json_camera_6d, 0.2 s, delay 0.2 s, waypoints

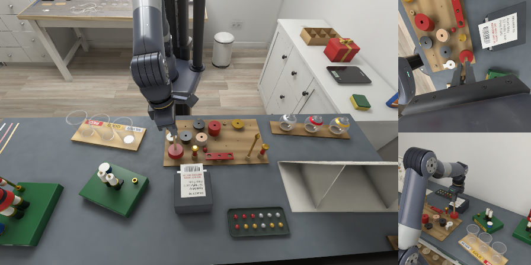R -80 -7 610, 13 59 80, 9 79 -60, 7. Base. Camera 667, 3 -61 -79
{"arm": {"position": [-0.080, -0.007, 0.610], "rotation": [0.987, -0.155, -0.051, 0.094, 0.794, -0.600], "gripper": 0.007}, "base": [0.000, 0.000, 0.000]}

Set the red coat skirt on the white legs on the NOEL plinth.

{"arm": {"position": [-0.174, -0.005, 0.512], "rotation": [0.982, 0.029, -0.188, -0.138, 0.789, -0.598], "gripper": 0.000}, "base": [0.000, 0.000, 0.000]}
